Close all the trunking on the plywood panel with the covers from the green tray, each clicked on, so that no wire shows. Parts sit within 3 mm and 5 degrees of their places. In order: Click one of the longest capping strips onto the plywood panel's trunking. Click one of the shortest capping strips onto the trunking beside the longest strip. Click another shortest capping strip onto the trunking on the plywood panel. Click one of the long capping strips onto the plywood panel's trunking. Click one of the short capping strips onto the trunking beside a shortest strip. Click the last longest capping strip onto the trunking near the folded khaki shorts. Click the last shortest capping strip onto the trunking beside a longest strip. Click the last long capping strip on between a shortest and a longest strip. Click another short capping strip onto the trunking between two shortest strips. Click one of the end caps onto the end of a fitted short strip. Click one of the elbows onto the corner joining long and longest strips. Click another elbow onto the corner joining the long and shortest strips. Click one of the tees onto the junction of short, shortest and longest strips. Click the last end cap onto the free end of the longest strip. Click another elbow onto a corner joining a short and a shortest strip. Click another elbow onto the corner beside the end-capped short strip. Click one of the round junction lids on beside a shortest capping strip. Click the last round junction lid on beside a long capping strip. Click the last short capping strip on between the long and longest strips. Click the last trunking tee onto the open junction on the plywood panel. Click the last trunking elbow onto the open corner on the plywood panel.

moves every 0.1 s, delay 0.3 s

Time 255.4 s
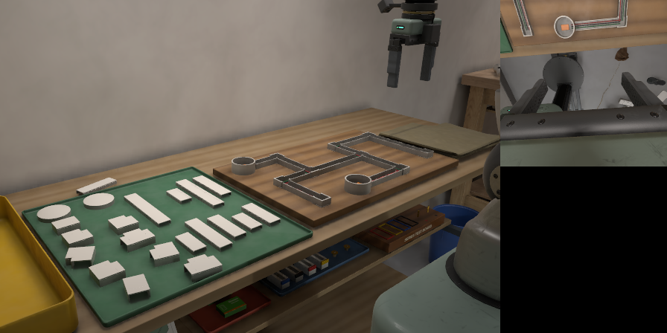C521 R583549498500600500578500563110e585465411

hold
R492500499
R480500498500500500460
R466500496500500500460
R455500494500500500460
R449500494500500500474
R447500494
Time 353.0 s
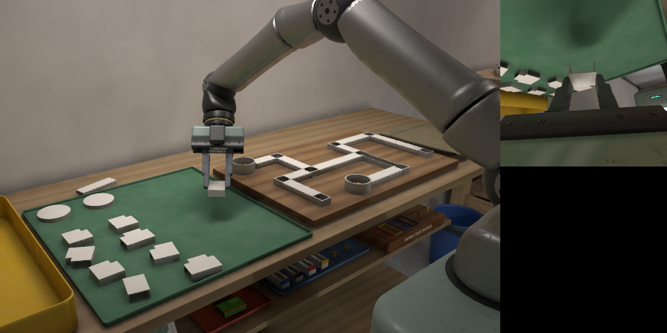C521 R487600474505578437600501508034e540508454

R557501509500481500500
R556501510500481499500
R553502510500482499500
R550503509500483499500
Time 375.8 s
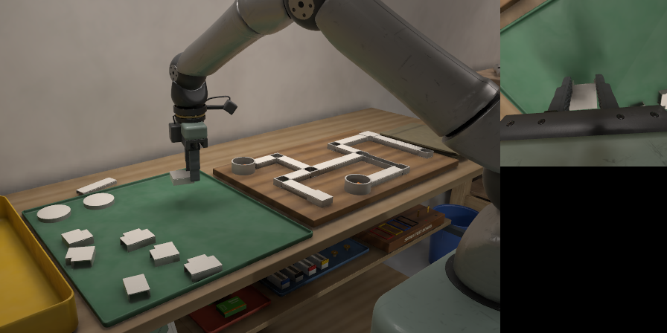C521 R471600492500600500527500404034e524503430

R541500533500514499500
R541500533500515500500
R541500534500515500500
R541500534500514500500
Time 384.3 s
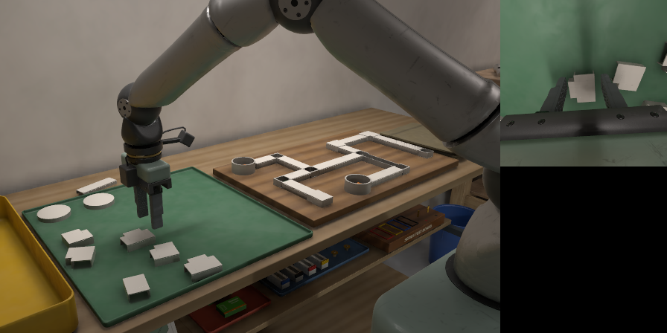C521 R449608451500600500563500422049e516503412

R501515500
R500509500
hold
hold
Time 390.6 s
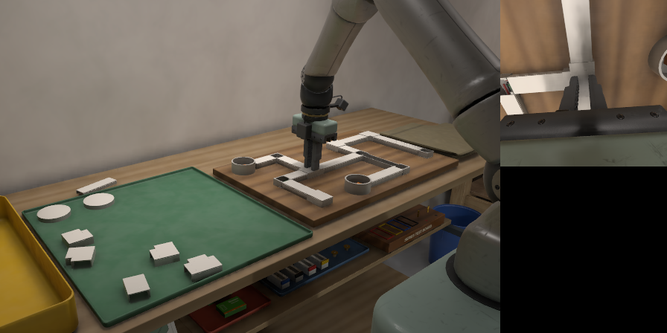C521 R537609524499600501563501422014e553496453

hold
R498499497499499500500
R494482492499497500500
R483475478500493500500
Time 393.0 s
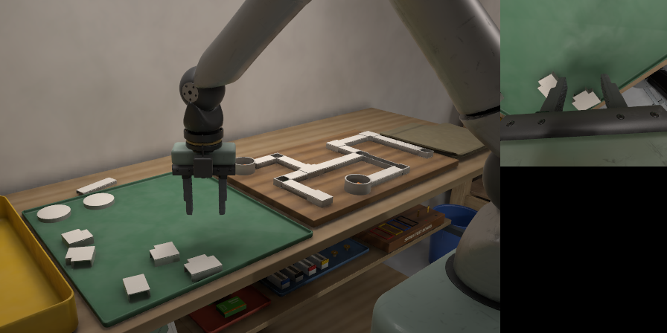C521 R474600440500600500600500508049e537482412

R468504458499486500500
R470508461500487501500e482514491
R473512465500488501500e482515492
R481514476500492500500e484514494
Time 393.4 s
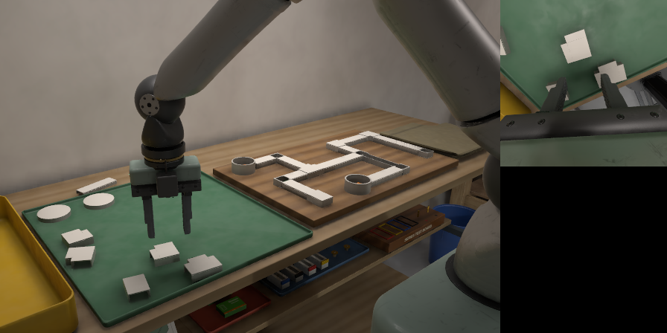C521 R460601421500600499596500529049e530487406

R490515486500496500500
R497510496
hold
hold
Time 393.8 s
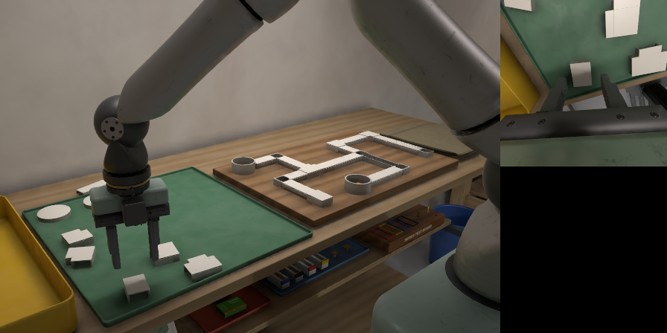C521 R452607410500600500591500541049e523493403

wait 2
R500510500500499500500
R500519499
R500521499
R501516500
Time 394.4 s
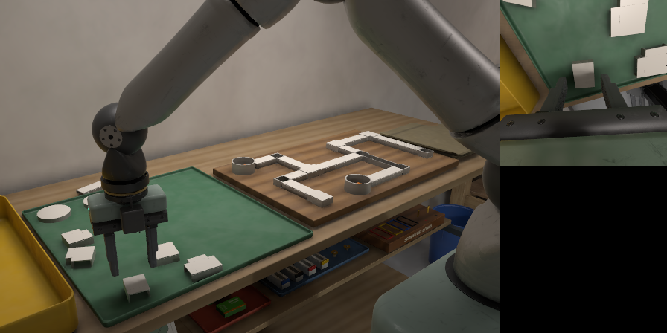C521 R451608410500600500591500542049e522494403

R500509501
R500503500
hold
R500499500500500500476
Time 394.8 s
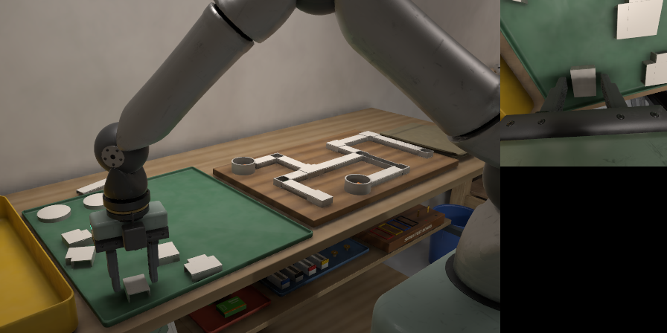C521 R451616410500600500591500542049e519497404

R500500500
hold
hold
hold
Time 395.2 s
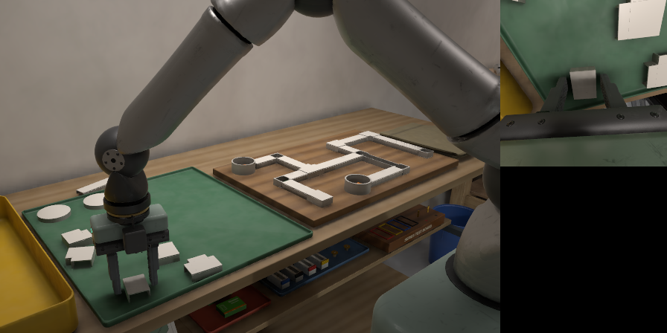C521 R451616410500600500591500542034e519497403

hold
R501488501
R504475503500502500500
R515469513500507500500
R527471524500513500500
R535478531500517500500
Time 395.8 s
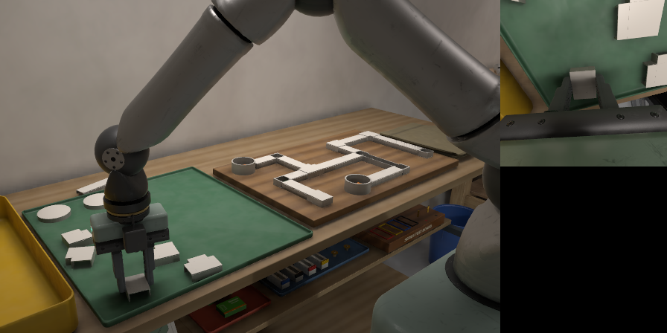C521 R452613410500600500591500542034e521494403

R537486533500518499500
R538493534500519499500
R539497534500519500500
R539499534500519500500
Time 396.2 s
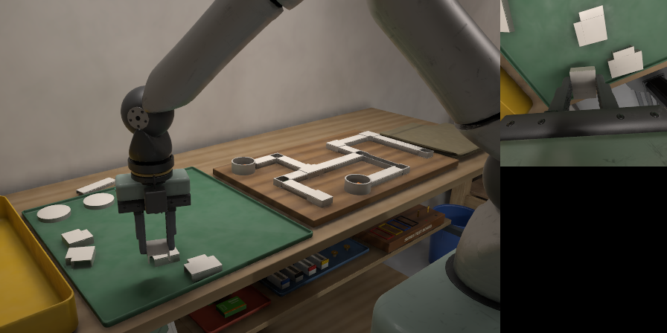C521 R464602421499600500597501523034e533484406

R538500535500519499500
R538500534500518499500
R538500534500518500500
R539500534500519500500
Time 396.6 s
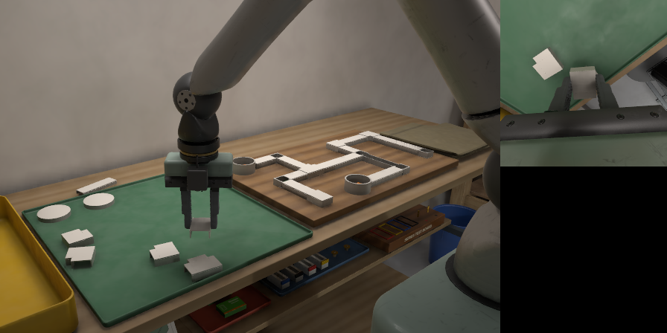C521 R481600436500600500600500493034e542479410

R539500534500519500500
R538500534500519500500
R539500534500519499500
R539501534500518499500
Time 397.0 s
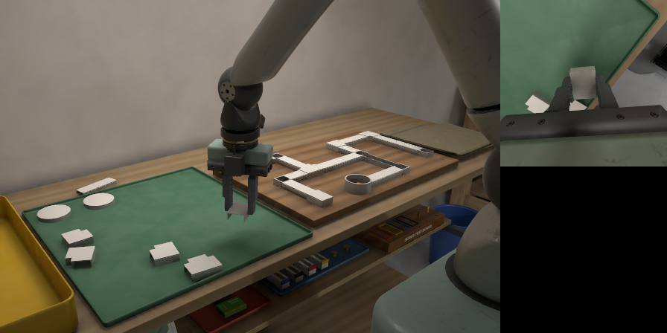C521 R498600451500600499594500466034e548476414

R538500534500518500500
R538500535501519500500
R538500534501519499500
R539500534500519499500
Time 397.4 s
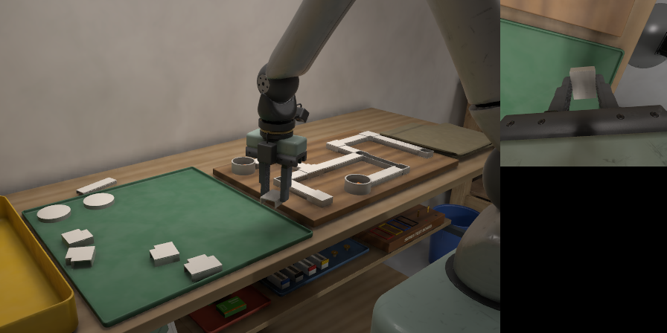C521 R515600466500600499580500440034e553475419

R539500534500518500500
R538500534500518500500
R538500534500519500500
R538500534500519500500
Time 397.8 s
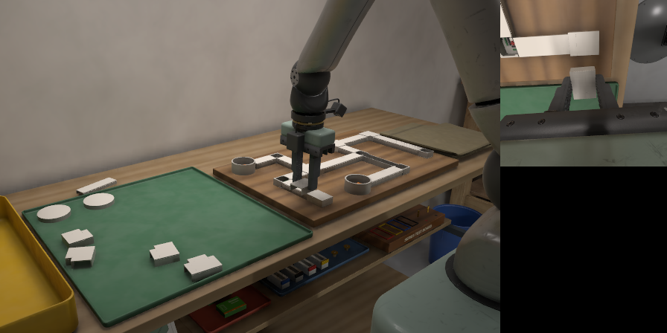C521 R532600481500600500560500420034e557476425

R539500534501519500500
R539500535501518500500
R538501534500518500500
R539501534500519499500
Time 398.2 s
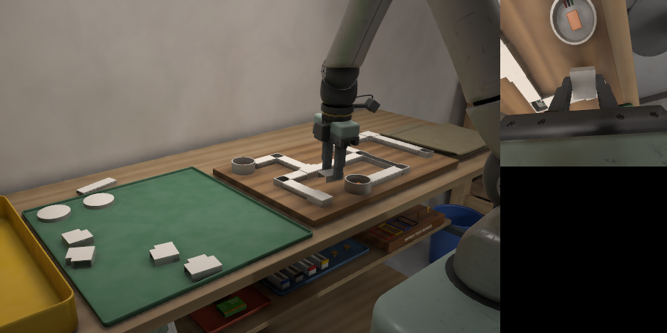C521 R548600497500600499535500406034e559479434

R538500534500519499500
R539500534500519500500
R539500534501519500500
R539500534501518500500
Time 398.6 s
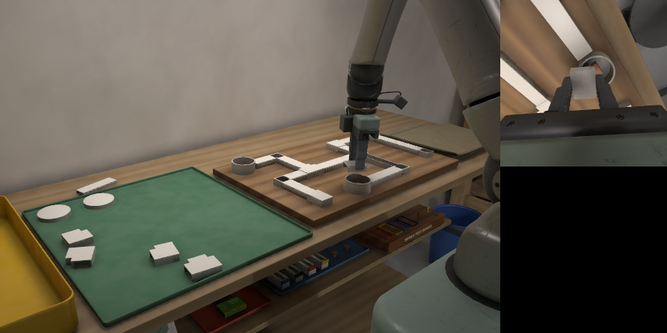C521 R566601512500600500506500400034e562484444

R538500534500518500500
R539501535500519500500
R538501534501519500500
R538500534501519500500
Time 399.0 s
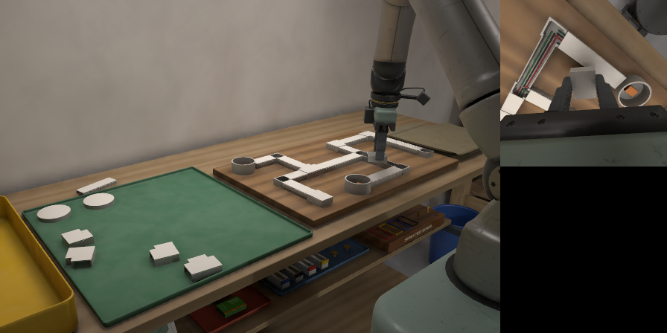C521 R582600527500600500478500402034e566492456

R538500534500518500500
R539501534500518500500
R539502534501519500500
R537503533501518500500
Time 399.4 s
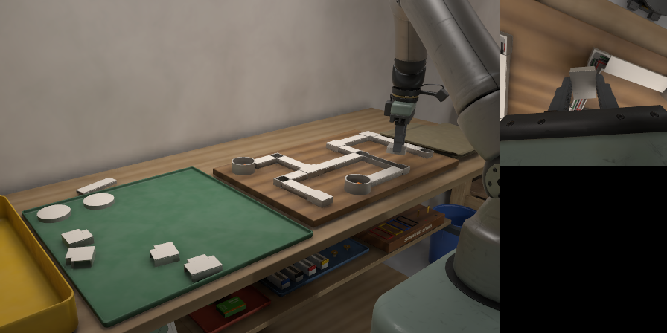C521 R599600542500600500451500413034e573503467

R533505530500516500500
R525507522500512500500
R516508514501508500500
R507505507
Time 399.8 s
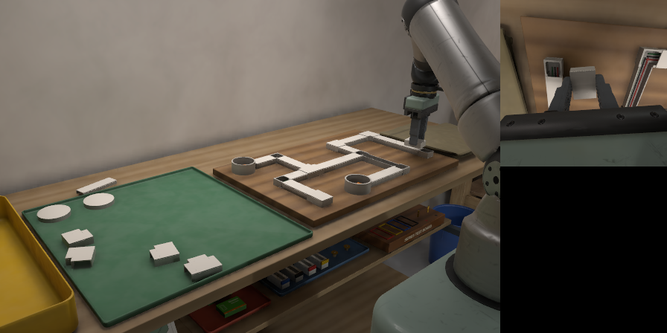C521 R616601557500600500429499430034e585519478

hold
hold
hold
hold
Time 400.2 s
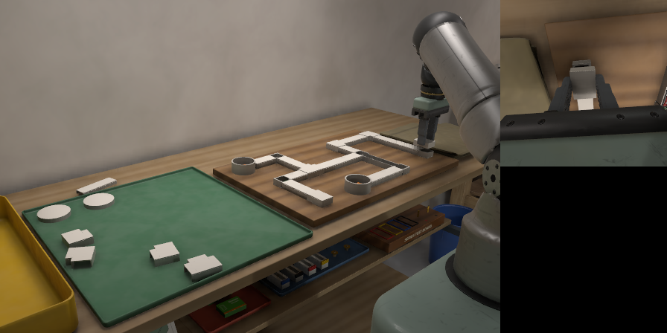C521 R622604562499600500422500437034e589524481

R502501498
R503502497500501500500
R502504498
R500507500
R500509500
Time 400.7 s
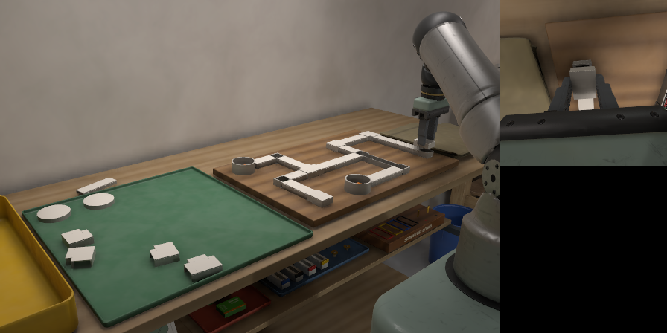C521 R622604562500600500422500437034e589524480

R500510500
R500511500
R500513500
R500517500
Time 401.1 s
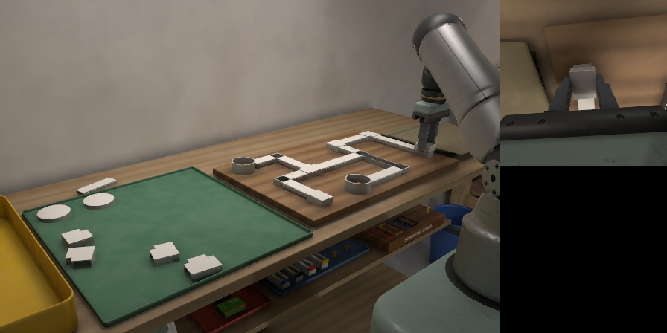C521 R622608561500600500422500438034e589525481

R500521500
R500522499
hold
hold
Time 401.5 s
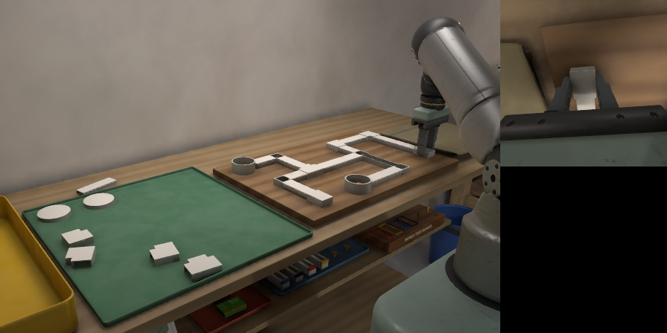C521 R622611562500600501422500438034e589527482

R500510499
R500500500
R500498500
R500497500
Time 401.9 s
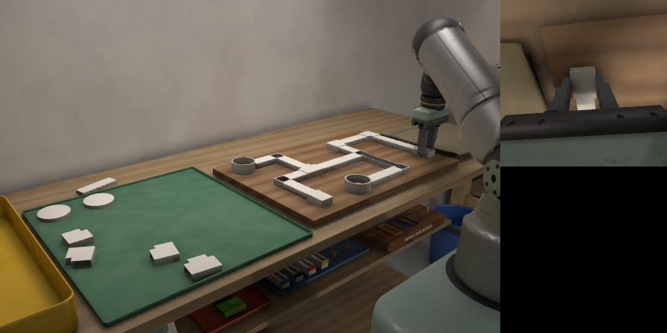C521 R622611562500600501422500438034e589527481

hold
hold
R500500500500500500500
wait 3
R500500500500500500510
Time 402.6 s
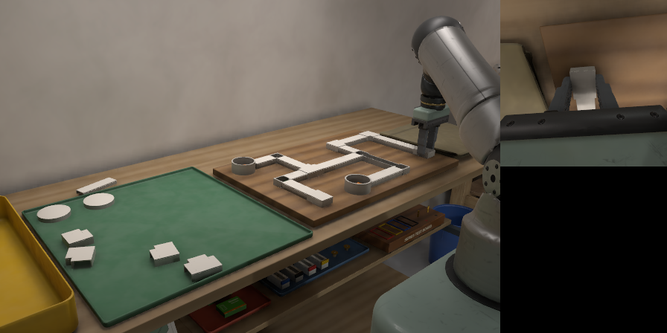C521 R622611562500600501422500438034e589526481

R500500500500500500509
hold
hold
R499496499
R497484497
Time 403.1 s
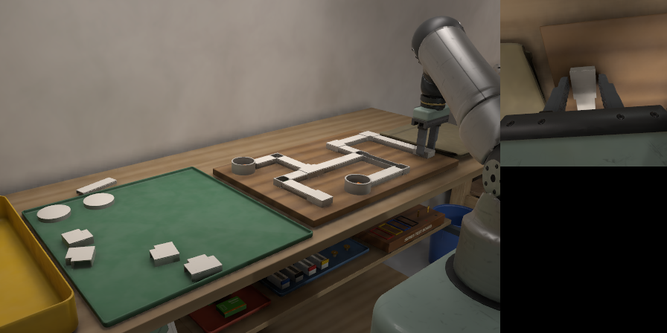C521 R622611562500600501422500438043e589526481

R490476492500498500500
R475479481500494500500
R463486472500491500506
R458491468500490501500
R458496468500490501500
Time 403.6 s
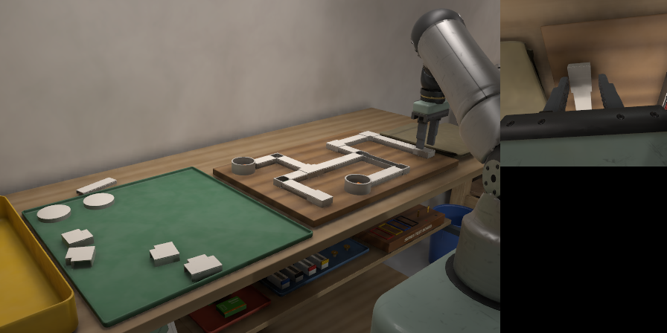C521 R619604559500600501423500436043e583517477

R458498468500491501500
R457499468500491501500
R458500468500490501500
R457500468500490501500
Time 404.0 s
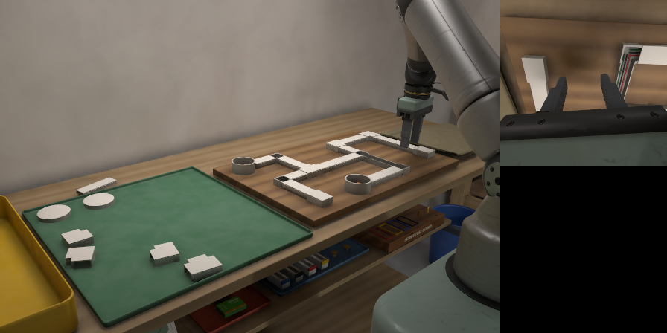C521 R601600545498600501434500425049e571502466

R458500467500490501500
R458500467500490500500
R458500468500491500500
R457500468500491501500
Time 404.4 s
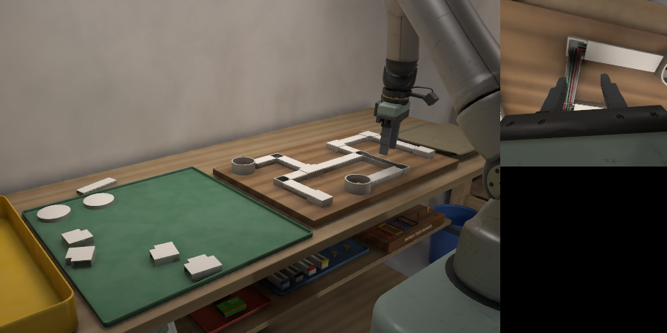C521 R582600531497600502446500416049e564492454

R458500468500490501500
R458500468500490501500
R458500468500490501500
R457500467500490501500
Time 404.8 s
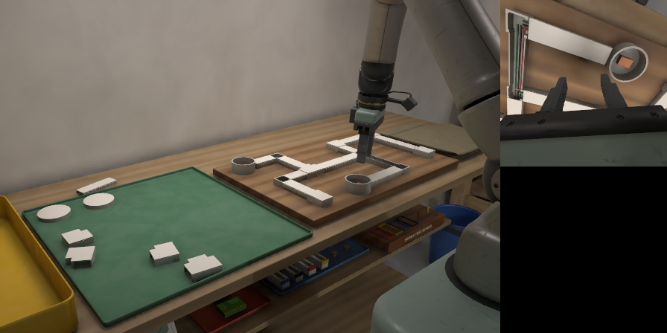C521 R564600516496600502459500409049e558485443

R457500467500491501500
R458500468500491501500
R458500468500490502500
R458500468500490502500
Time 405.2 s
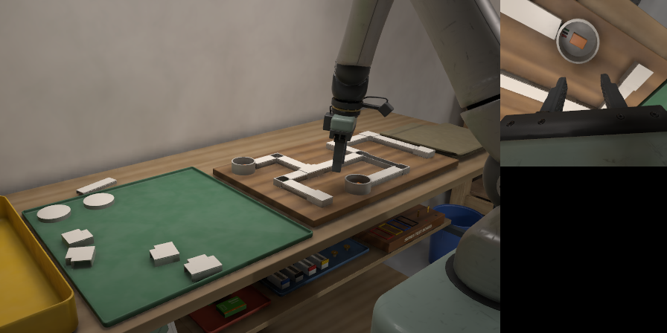C521 R545600502494600502473500404049e554481432

R458500468500490501500
R457500468500490501500
R457500467500491501500
R458500467499491501500
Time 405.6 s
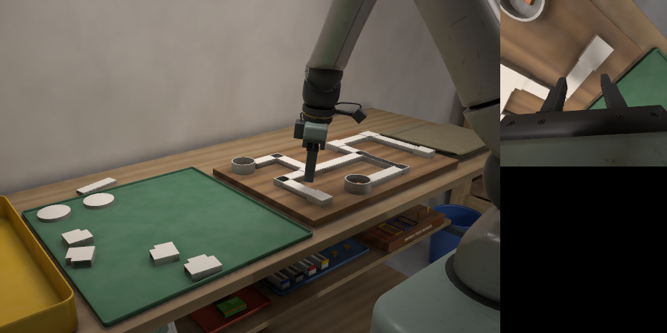C521 R526600487492600501487500401049e550478424

R458500468499490501500
R458500468500490501500
R458500467500490501500
R457500467500490501500
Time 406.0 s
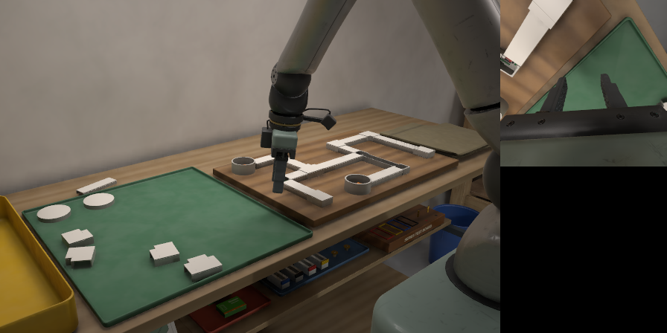C521 R508600473491600499502500400049e546478417

R457500468500490501500
R458500468499491502500
R458500468499491502500
R458501468500490501500
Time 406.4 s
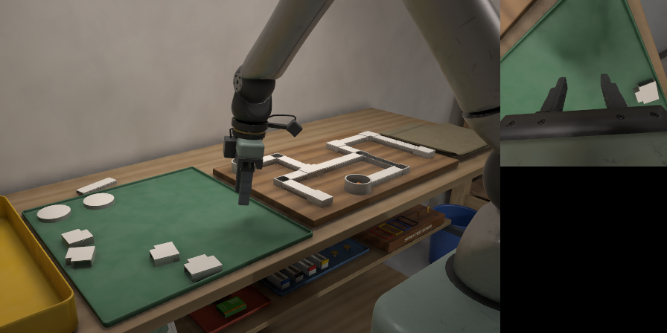C521 R489600458490599498517500402049e540480411

R457503467500490501500
R458505469500491501500
R461508470499491501500
R468511474499492501500
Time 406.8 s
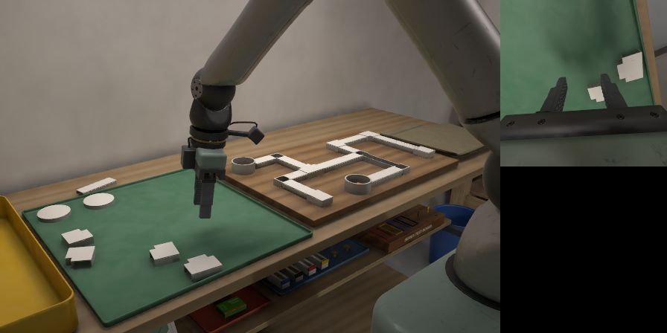C521 R471601444489599496532500405049e532484406

R479514485500495501500
R489513493
R496508497
hold
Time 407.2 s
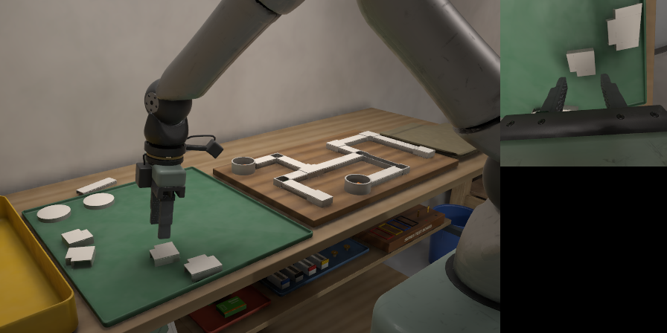C521 R455605432488599494543499410049e524491403

R501500500
hold
hold
R500509500500499501500
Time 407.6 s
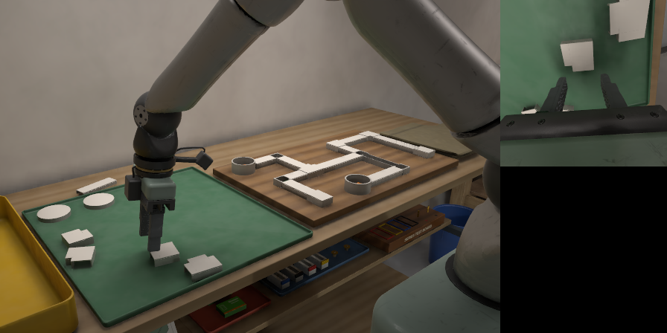C521 R453608431488599494544500410049e523492403

R500518500
R500520501
R500515500
R501509500
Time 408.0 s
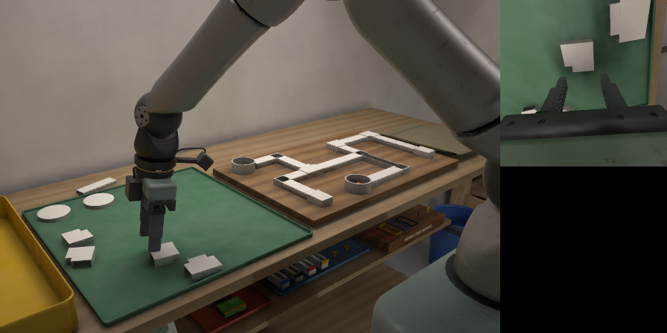C521 R454610431487599494545500411049e522494404

hold
hold
R500499500500500500478
hold
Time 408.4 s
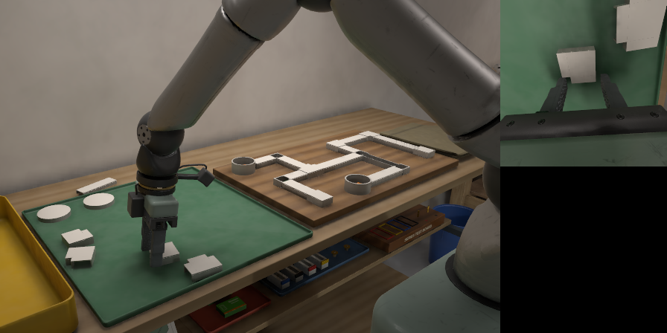C521 R454616431487599494545500411049e520496405

hold
hold
hold
hold
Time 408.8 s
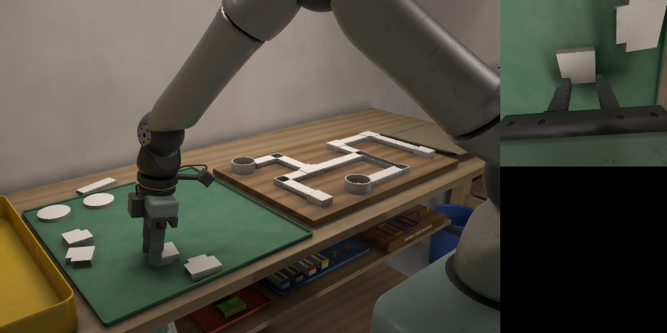C521 R454616431487599494545500411034e520496405

R500489501500500500504
R502477504500498500500
R509471515500493500500
R516472528500488500500
R521479535499484500500
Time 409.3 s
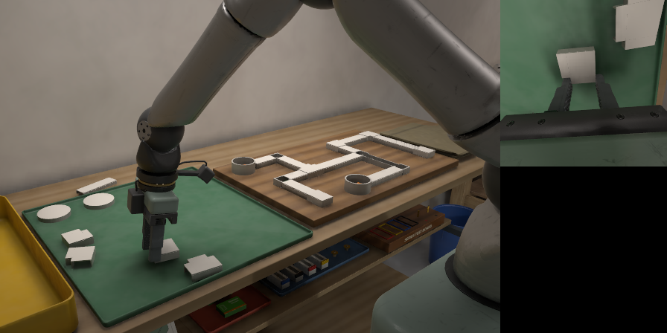C521 R454611431487599494546500411034e522493404

R523487538500483500500
R523493539500482500500
R524497539500482499500
R524499539500483500500
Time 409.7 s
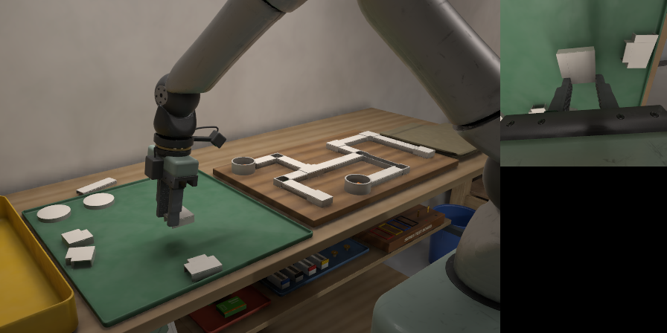C521 R462601446488599491564500423034e530488413

R523500539500482500500
R523500539500482500500
R523501539500482500500
R524500539500482500500
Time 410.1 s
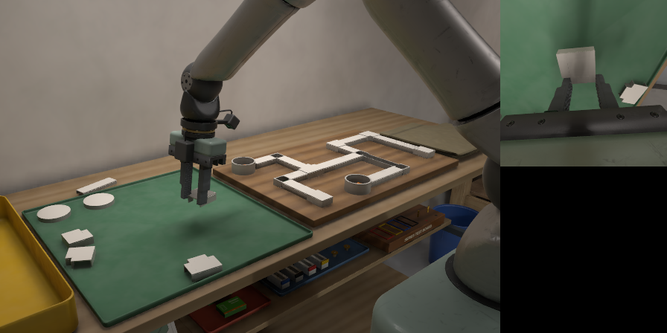C521 R473600463492599488583500444034e534489424

R524500539500483500500
R523501539500483500500
R523500539500482500500
R523500539501482500500
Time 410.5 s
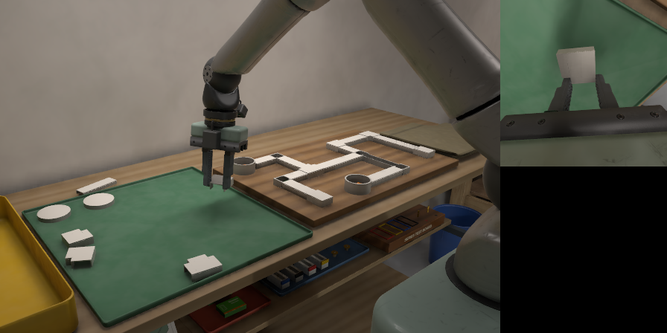C521 R483600480495599486595500468034e538492435

R523500540501482500500
R524501539500482500500
R524501539500482500500
R523500539500483500500
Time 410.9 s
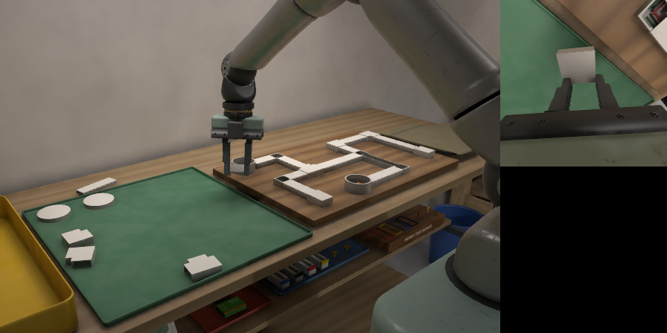C521 R493600498499599486600500495034e542496445

R523500539500483500500
R524500540501482500500
R524500539501482500500
R523501539500482500500
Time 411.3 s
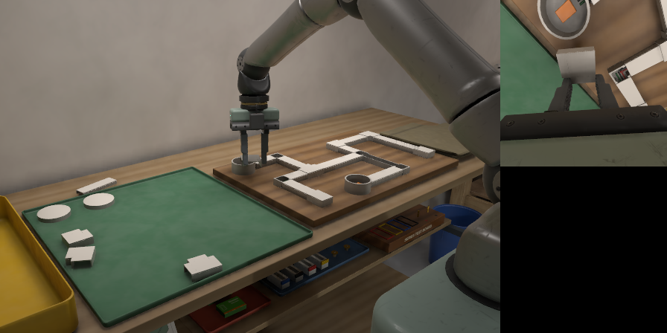C521 R503601515503599486598500522034e547503455

R523503539500483500500
R522504537500484500500
R520504534501485500500
R515506525501488500500
